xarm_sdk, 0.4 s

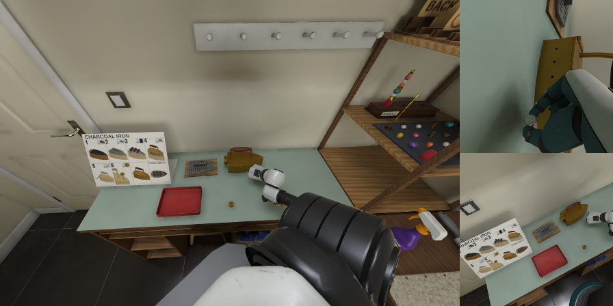R 341 -517 37, 20 -56 -80, 92 40 -5, 5, tips 15 31 124, 16 58 126, 6 45 63, -10 43 56, -22 42 51. Base. Camera 50 -60 762, 53 -46 -72, -66 -75 0
arm.set_servo_cartesian([341.1, -516.6, 37.2, -176.6, 36.4, 115.7])
arm.set_gripper_position(48)
arm.move_thumb(15.0, 30.9, 124.1)
arm.move_index(15.7, 57.9, 125.7)
arm.move_middle(6.3, 44.8, 62.6)
arm.move_ring(-10.1, 43.2, 55.6)
arm.move_little(-22.1, 41.9, 50.7)
base.move(0.0, 0.0, 0.0)

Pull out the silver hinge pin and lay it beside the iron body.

arm.set_servo_cartesian([341.2, -529.8, 15.6, -179.9, 35.9, 112.1])
arm.set_gripper_position(0)
arm.move_thumb(17.0, 48.0, 118.1)
arm.move_index(18.6, 40.9, 119.1)
arm.move_middle(6.3, 44.8, 62.5)
arm.move_ring(-10.3, 43.5, 55.4)
arm.move_little(-21.7, 41.9, 50.6)
base.move(-0.1, -0.1, 0.0)
